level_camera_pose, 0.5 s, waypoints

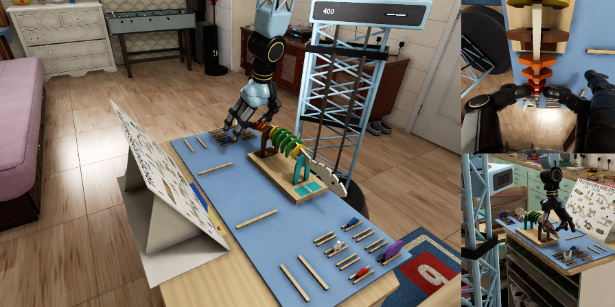R 81 456 857, -6 98 17, -89 2 -46, 20, tips 0 -25 159, 30 95 176, 0 18 160, -30 95 176. Base. Camera 1348, 0 56 83, 100 1 0
R520614464494598517411502454020t500500500i500500500m500500500r500500500 B500500500

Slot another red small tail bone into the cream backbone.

R520614464494598517411502454023t500498500m500502500
